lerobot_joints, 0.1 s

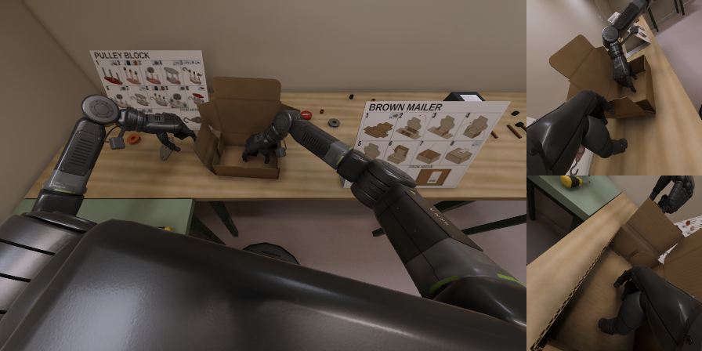R joints 60 -1 -74 58 85 -61 -53, 446 142 17, 0 1 -100, -17 99 1, 44, tips 17 6 124, 15 87 125, 7 43 74, -10 40 66, -22 39 60. L joints -3 53 17 105 93 -78 -49, 377 367 131, 12 -18 -98, -57 79 -21, 33, tips 15 -13 124, 15 -80 125, 6 -43 74, -10 -40 66, -22 -39 60. Torso joints 369. Base. Head 14 59. Camera 54 17 595, 49 12 -86, 24 -97 0
{"right_j1.pos": 59.9, "right_j2.pos": -0.7, "right_j3.pos": -74.1, "right_j4.pos": 58.2, "right_j5.pos": 85.0, "right_j6.pos": -61.0, "right_j7.pos": -52.7, "right_grip.pos": 46, "right_thumb_x.pos": 16.7, "right_thumb_y.pos": 5.8, "right_thumb_z.pos": 124.1, "right_index_x.pos": 15.2, "right_index_y.pos": 86.7, "right_index_z.pos": 125.3, "right_middle_x.pos": 6.5, "right_middle_y.pos": 43.2, "right_middle_z.pos": 74.0, "right_ring_x.pos": -9.6, "right_ring_y.pos": 40.0, "right_ring_z.pos": 66.2, "right_little_x.pos": -21.5, "right_little_y.pos": 38.8, "right_little_z.pos": 59.7, "left_j1.pos": -2.7, "left_j2.pos": 52.8, "left_j3.pos": 17.2, "left_j4.pos": 105.4, "left_j5.pos": 93.3, "left_j6.pos": -77.7, "left_j7.pos": -49.1, "left_grip.pos": 35, "left_thumb_x.pos": 14.7, "left_thumb_y.pos": -13.4, "left_thumb_z.pos": 124.4, "left_index_x.pos": 14.6, "left_index_y.pos": -80.2, "left_index_z.pos": 125.4, "left_middle_x.pos": 6.5, "left_middle_y.pos": -43.3, "left_middle_z.pos": 74.3, "left_ring_x.pos": -10.3, "left_ring_y.pos": -40.2, "left_ring_z.pos": 66.1, "left_little_x.pos": -21.8, "left_little_y.pos": -39.1, "left_little_z.pos": 59.8, "t1.pos": 368.9, "forward.pos": 0.0, "left.pos": 0.0, "turn_left.pos": 0.0, "pan.pos": 13.6, "tilt.pos": 59.5}

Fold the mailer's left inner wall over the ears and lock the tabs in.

{"right_j1.pos": 58.6, "right_j2.pos": -1.0, "right_j3.pos": -74.7, "right_j4.pos": 56.5, "right_j5.pos": 84.6, "right_j6.pos": -60.2, "right_j7.pos": -53.9, "right_grip.pos": 30, "right_thumb_x.pos": 18.7, "right_thumb_y.pos": 16.3, "right_thumb_z.pos": 124.1, "right_index_x.pos": 14.7, "right_index_y.pos": 86.9, "right_index_z.pos": 125.5, "right_middle_x.pos": 6.5, "right_middle_y.pos": 43.2, "right_middle_z.pos": 74.2, "right_ring_x.pos": -9.6, "right_ring_y.pos": 40.1, "right_ring_z.pos": 66.2, "right_little_x.pos": -21.2, "right_little_y.pos": 38.6, "right_little_z.pos": 59.0, "left_j1.pos": 9.9, "left_j2.pos": 47.5, "left_j3.pos": 8.0, "left_j4.pos": 92.8, "left_j5.pos": 103.8, "left_j6.pos": -86.0, "left_j7.pos": -66.4, "left_grip.pos": 35, "left_thumb_x.pos": 14.9, "left_thumb_y.pos": -13.7, "left_thumb_z.pos": 124.3, "left_index_x.pos": 15.2, "left_index_y.pos": -80.1, "left_index_z.pos": 125.4, "left_middle_x.pos": 6.0, "left_middle_y.pos": -43.4, "left_middle_z.pos": 74.4, "left_ring_x.pos": -9.9, "left_ring_y.pos": -40.3, "left_ring_z.pos": 66.1, "left_little_x.pos": -21.4, "left_little_y.pos": -39.1, "left_little_z.pos": 59.5, "t1.pos": 368.6, "forward.pos": 0.0, "left.pos": 0.0, "turn_left.pos": 0.0, "pan.pos": 13.7, "tilt.pos": 59.4}
